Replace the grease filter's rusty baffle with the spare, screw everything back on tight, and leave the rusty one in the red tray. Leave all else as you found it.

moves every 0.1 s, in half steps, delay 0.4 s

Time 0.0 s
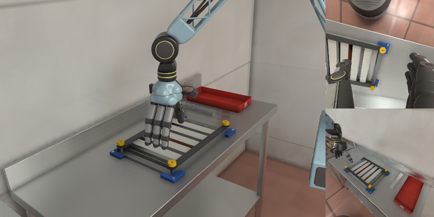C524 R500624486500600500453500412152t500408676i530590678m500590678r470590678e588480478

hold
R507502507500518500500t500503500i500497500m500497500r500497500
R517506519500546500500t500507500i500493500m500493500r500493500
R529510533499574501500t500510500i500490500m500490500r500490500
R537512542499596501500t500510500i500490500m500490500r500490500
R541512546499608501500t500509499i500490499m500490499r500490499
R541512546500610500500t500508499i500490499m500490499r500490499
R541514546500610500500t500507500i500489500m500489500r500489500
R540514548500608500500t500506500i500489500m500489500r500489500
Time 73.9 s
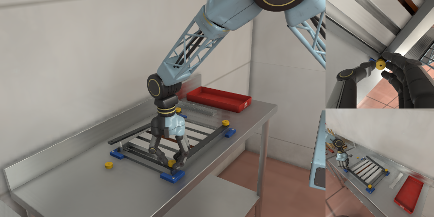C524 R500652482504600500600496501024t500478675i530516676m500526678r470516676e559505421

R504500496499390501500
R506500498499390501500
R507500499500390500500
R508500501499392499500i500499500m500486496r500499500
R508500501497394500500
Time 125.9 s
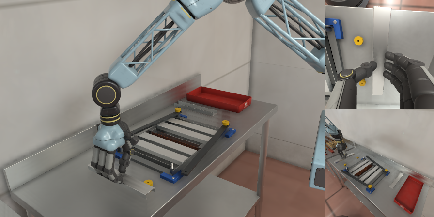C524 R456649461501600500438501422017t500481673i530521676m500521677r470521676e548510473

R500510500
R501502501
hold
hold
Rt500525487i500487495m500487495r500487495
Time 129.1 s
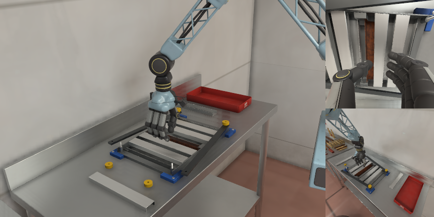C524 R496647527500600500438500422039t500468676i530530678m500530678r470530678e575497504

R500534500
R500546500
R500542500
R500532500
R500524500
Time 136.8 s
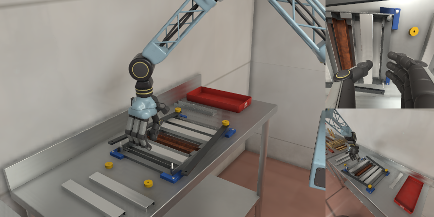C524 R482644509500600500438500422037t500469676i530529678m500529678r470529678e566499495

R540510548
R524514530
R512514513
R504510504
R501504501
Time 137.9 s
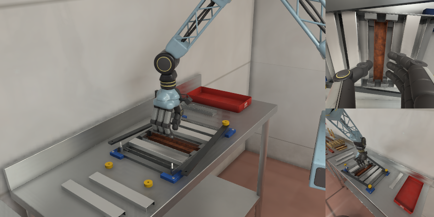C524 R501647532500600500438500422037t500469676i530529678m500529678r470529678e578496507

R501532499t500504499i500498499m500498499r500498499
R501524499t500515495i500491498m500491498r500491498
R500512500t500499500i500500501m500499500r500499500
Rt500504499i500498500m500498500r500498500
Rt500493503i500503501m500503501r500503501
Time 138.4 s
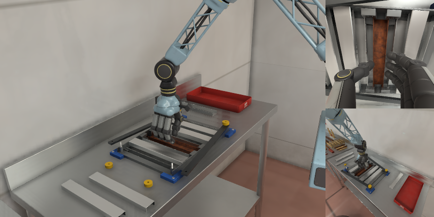C524 R500655532500600500437500423029t500474675i530526678m500526678r470526678e574500509

Rt500492503
Rt500495503i500500501m500500501r500500501
Rt500501502i500496501m500496501r500496501
hold
Rt500503501i500494500m500495500r500495500
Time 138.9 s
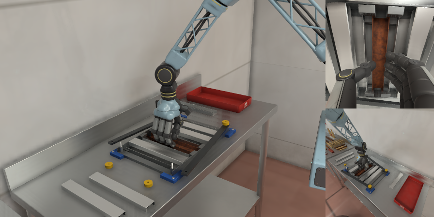C524 R500658532500600500437500422022t500478674i530524678m500524677r470524677e572501510

Rt500504500i500499499m500499499r500499499
Rt500505500
Rt500505500
Rt500501500
Rt500505498i500496499m500497499r500496499
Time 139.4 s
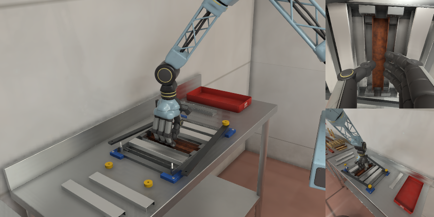C524 R500658532500600500437500422019t500478676i530520679m500521679r470521679e572501510

Rt500512495i500493498m500493498r500493498
Rt500518492i500490497m500490497r500490497
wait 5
R501504499
R501500499
R500496500
R500490500
R500472500
R501454501
R506436513
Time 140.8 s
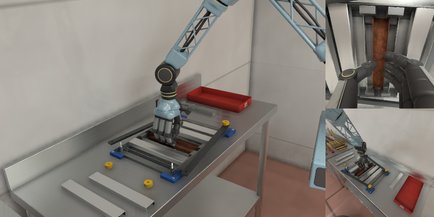C524 R501658532500600500437500422016t500481676i530520678m500520678r470520678e573501510

R515430529500502500500e539466490
R536444562500504500500e542474505
R553466590500504500500
R562486609500506500500
R563494610500506500500
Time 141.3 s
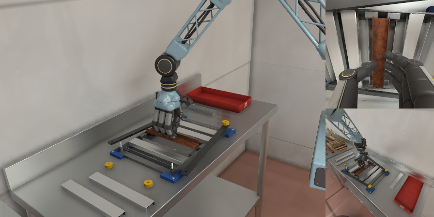C524 R501648534500600500437500422016t500481676i530520678m500520678r470520678e577497508

R563498610500506500500
R563500613500506500500
R564500612500506500500
R564500609500506500500
R563498610501508499500
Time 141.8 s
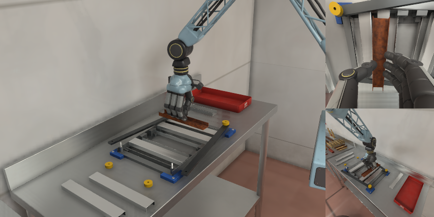C524 R515641558500600500434500425016t500481676i530520678m500520678r470520678e588493514

R563498613501508499500
R564498612500506500500
R566500610500506500500
R563498610501506501500
R561500609503506500500
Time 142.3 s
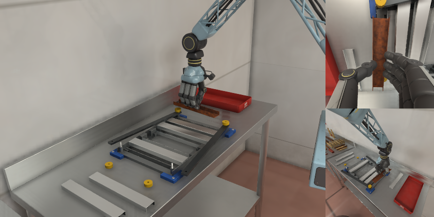C524 R532641587500600500429500430016t500481676i530520678m500520678r470520678e597497527

R560498607501506499500
R558500601500506500500
R553498592500506500500
R550498584
R542498572503504500500
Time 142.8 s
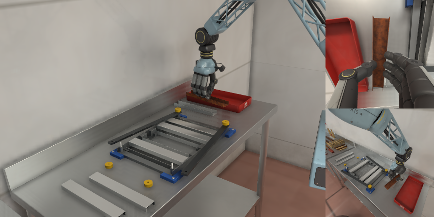C524 R548641615500600499426500433016t500481676i530520678m500520678r470520678e605504539

R536500562503504500500
R528500550
R520498538
R517498531
R518498529
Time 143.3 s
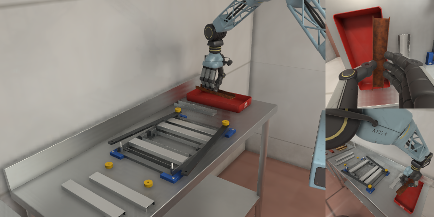C524 R561641637500600499423499437016t500481676i530520678m500520678r470520678e610513550

R516500524
R509500516
R504498507
hold
hold
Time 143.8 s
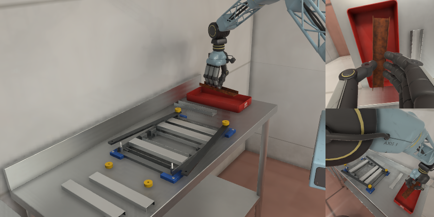C524 R566641646500600500422500437016t500481676i530520678m500520678r470520678e613518555

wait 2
R500498500
R498508494500492500500
R494524484500476500500
R493540480500468500500
R495546486500474500500
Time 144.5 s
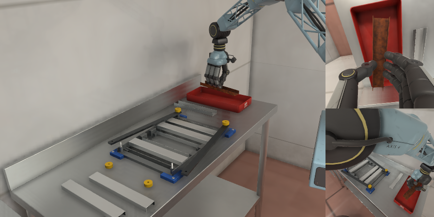C524 R567642648500600500422500437016t500481676i530520678m500520678r470520678e613519556

R496548493500484500500
R499546496
R500538497
R501526501
R500516500
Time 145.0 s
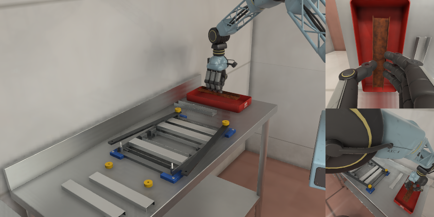C524 R566649645500600500435500424016t500481676i530520678m500520678r470520678e614521558

hold
hold
R500500500
hold
Rt500515493i500492497m500492497r500492497
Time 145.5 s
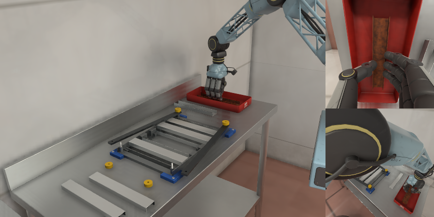C524 R566658645500600500437500423016t500481676i530520678m500520678r470520678e613525560

Rt500506497i500498499m500498499r500498499
R500498500t500494500i500504500m500504500r500504500
R500496500t500490500i500507500m500507500r500507500
R500484500t500489501i500507501m500507501
R501470499t500493501
R496454493m500501500
R487442482
R468446461
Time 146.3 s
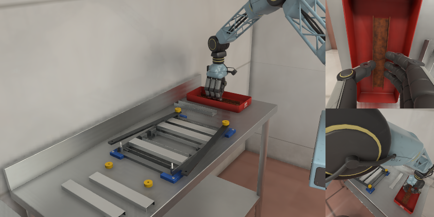C524 R566657645500600500437500423026t500475675i530524678m500525678r470525678e613525560

R450464435
R437484417
R434494414
R439500423
R447504432
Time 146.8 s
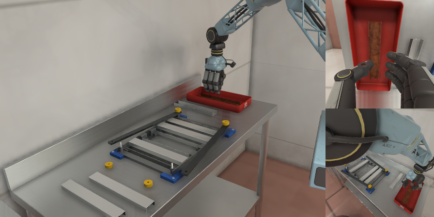C524 R562645639500600500437500423032t500471676i530527678m500526678r470527678e613518555

R458508446
R470512460499498501500
R482514476
R491514487
R496510493
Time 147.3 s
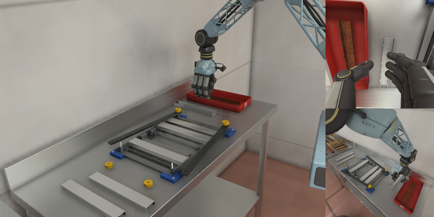C524 R546645620500600500437500423032t500471676i530527678m500527678r470527678e606510546

R499506499
hold
hold
hold
R485508510t500502499i500498499m500498500r500498500
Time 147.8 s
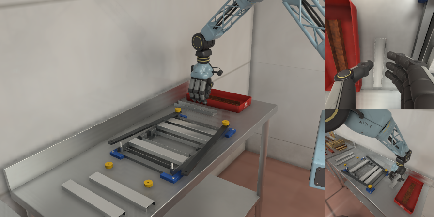C524 R543648615500600500437500422032t500471676i530527678m500527678r470527678e603509544

R470516524500502500500t500506499i500496499
R458526532t500502500i500498500m500499500r500499500
R458530534500504500500t500503499i500499500m500499500r500499500
R466532528t500499500
R476536518
R491532508
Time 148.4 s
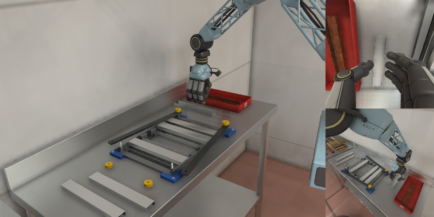C524 R540649617500600500437499422030t500472676i530526678m500525678r470526678e601513546

R499524501
R500512500
hold
hold
Rt500502500i500497500m500497500r500497500
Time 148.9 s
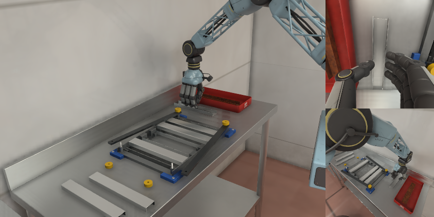C524 R532658623500600499436499423027t500474675i530525678m500525678r470525678e595523552

Rt500504500i500495500m500496500r500496500
Rm500496500
R500502500i500501500m500501500r500496500
Rt500504500r500501500
Rt500504500
hold
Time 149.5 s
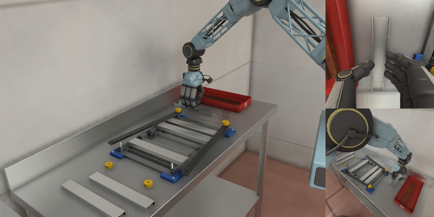C524 R532659623500600500436500423025t500474675i530523678m500523678r470523678e595523552

Rt500504500
Rt500504500
hold
Rt500504500
hold
Rt500502499i500498499m500498499r500499499
Rt500509496i500494498m500494498r500495498
Rt500515493i500491497m500491497r500491497
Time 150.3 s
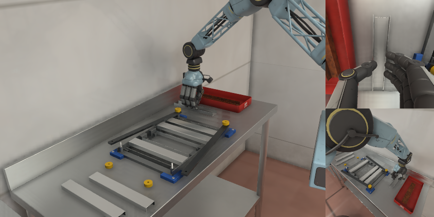C524 R533659624500600500436500423019t500481675i530524678m500524678r470524678e595523552

Rt500517493i500491498m500491498
hold
Ri500492498r500492498
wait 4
R499502499
R499500499
R499496499
R500490497
R500474500
R500454500
R498432494
R494422478
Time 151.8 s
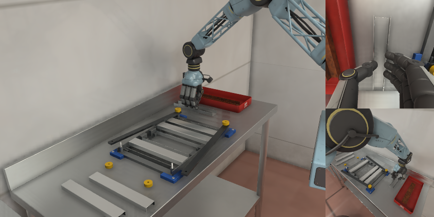C524 R532659623500600499436499423016t500482675i530522678m500522678r470522678e595523552

R481436442497500500500
R467460406496500501500
R457484383494500502500
R458492377493498504500
R461498377491498502500
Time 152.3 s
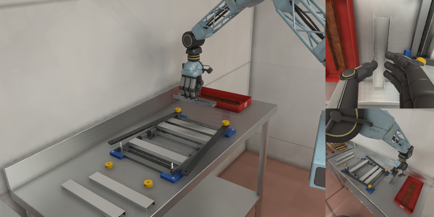C524 R532644620499600500436499423016t500482675i530522678m500522678r470522678e597516547

R459498379
R458498377494500502500
R458498377493500504500
R460500380493500504500
R458498380493498504500
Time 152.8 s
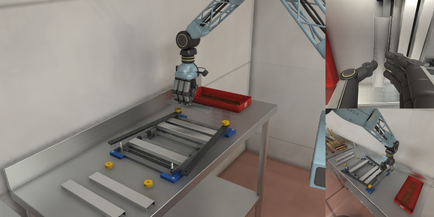C524 R521641591497600495436494423016t500482675i530522678m500522678r470522678e595505536

R459498381493498504500
R463498389494500502500e480484459
R466502399494500502500e479488465
R470502412494498502500
R479506431
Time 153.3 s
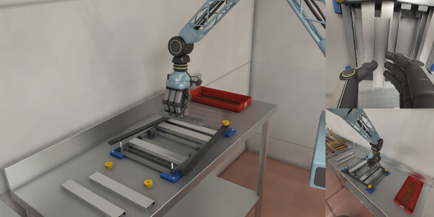C524 R510641559494599490437489423016t500482675i530522678m500522678r470522678e592498525

R485512449
R489512470
R495512486
hold
R500504500
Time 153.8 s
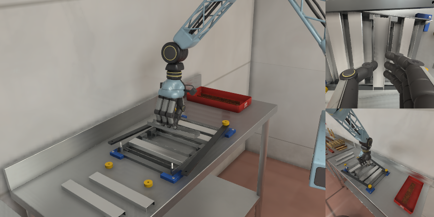C524 R503643536493599486438485423016t500482675i530522678m500522678r470522678e587495516

hold
hold
hold
hold
R500508500
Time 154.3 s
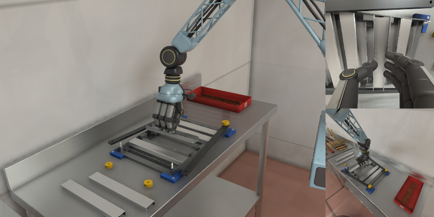C524 R501645533493599486438485423016t500482675i530522678m500522678r470522678e585496516

R503520500
R503526500
R500524500
R500516500
R499508501500502500500
R497500503
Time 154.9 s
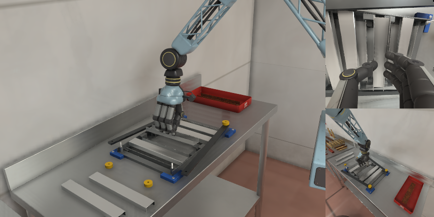C524 R502648533493599486438485423016t500482675i530522678m500522678r470522678e584497517

R494498502
hold
hold
hold
R500502500
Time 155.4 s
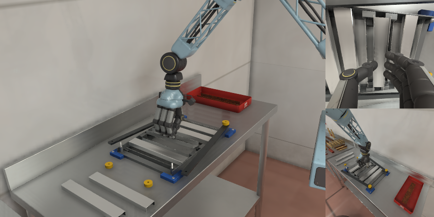C524 R501651534493599486437485424016t500482675i530522678m500522678r470522678e582499518

R501504499501500501500
R501508499503500503500
R501510499
R503510500501500504500
R501510501
R501510501
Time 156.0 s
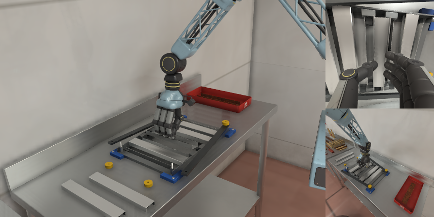C524 R501652534492599487437485424016t500482675i530522678m500522678r470522678e582499518

R501508501
R504504504501500499500
R503498503506500495500
R497500497512500489500
R495502494516500485500
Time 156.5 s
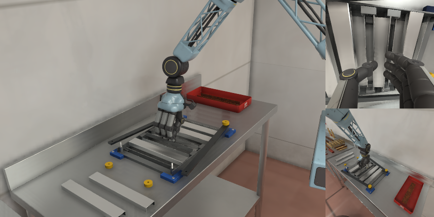C524 R501655534490599487437484424016t500482675i530522678m500522678r470522678e582500519

R493502493519500486500
R496504496513500491500
R499508496
R500510500
R500508500
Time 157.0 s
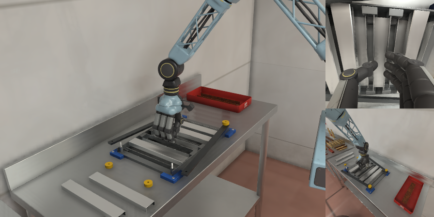C524 R501655534497600496437495422016t500483675i530522678m500523678r470523678e576500513

R500504500
hold
R500500500
hold
hold
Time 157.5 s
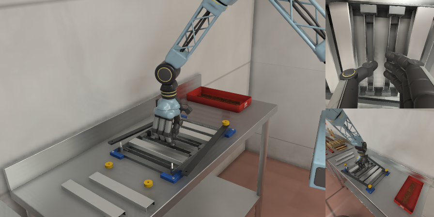C524 R501658533500600500437500422016t500483675i530522678m500523678r470523678e572500508

Rt500509495i500495498m500495498r500495498
Rt500494499i500504499m500504499r500504499
R500496500t500483501i500511500m500510500r500510500
R500492500t500480502i500512501m500512501r500512501
R501476499t500485501m500509501r500509501
R500460497
R494444481i500501500r500501500
R485440459t500499500
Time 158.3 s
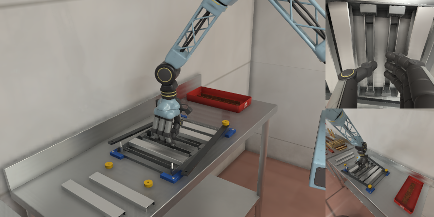C524 R501657533500600500437500422023t500479675i530526677m500525677r470526677e572501508

R471456425
R461476396
R455494380
R455498377
R453498378
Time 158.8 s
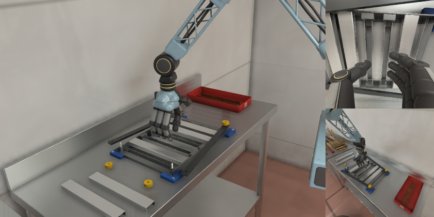C524 R499647529500600500437500422047t500464676i530534678m500534678r470534678e576495504

R453500378
R455500377
R455500377
R455500380
R457500383
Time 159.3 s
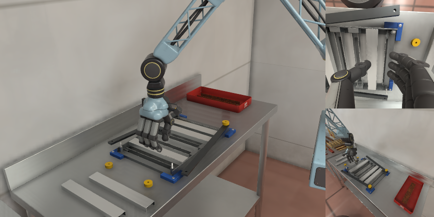C524 R488644500500600500437500422047t500464676i530534678m500534678r470534678e570494490

R462502394
R467504409500498500500
R473510428
R478514445
R489514467
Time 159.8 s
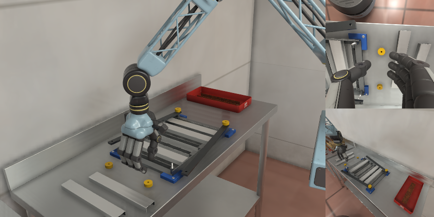C524 R476644469500600500437500422047t500464676i530534678m500534678r470534678e561497475

R495514486
R499508496499500501500
R500504500
hold
hold
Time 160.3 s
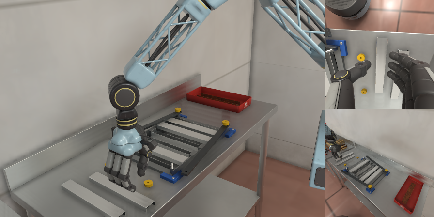C524 R470647452501600501438501422047t500464676i530534678m500534678r470534678e555501467

hold
R488508511
R473516521
R458526532
R455530534
R457530536
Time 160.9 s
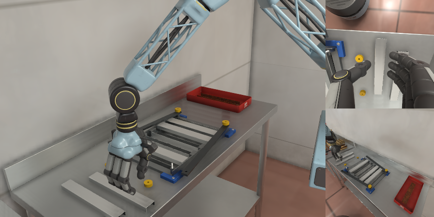C524 R470648451500600500438500422047t500464676i530534678m500534678r470534678e555502467

R463532530
R473532521e476530503
R485532510
R496528504
R500522503
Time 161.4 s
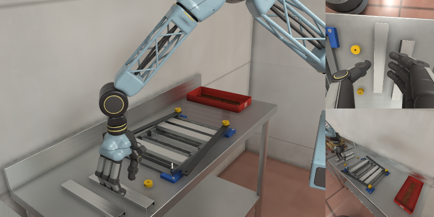C524 R460654458501600500438500422047t500464676i530534678m500534678r470534678e547510471

hold
R500502500
R500498500500502500500
R500500500
hold
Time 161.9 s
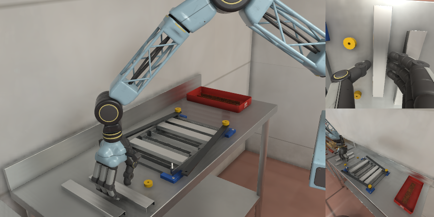C524 R457662461501600500438500422047t500464676i530534678m500534678r470534678e543516472

Rt500502500i500498500m500498500r500498500
Rt500505500i500495500m500495500r500495500
Ri500495500m500495500
Rt500505500i500495500m500495500r500495500
Rt500505500i500495500m500495500r500495500
